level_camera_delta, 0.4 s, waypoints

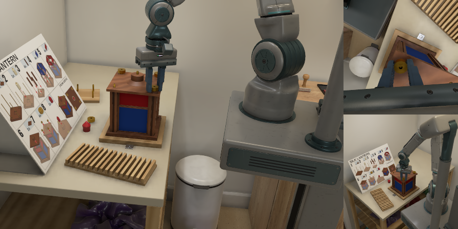R -18 432 1051, 0 100 0, -90 0 -43, 23. Base. Camera 619, 4 44 90, 100 -8 0

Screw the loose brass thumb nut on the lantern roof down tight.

R499500499499557500477 B500500500
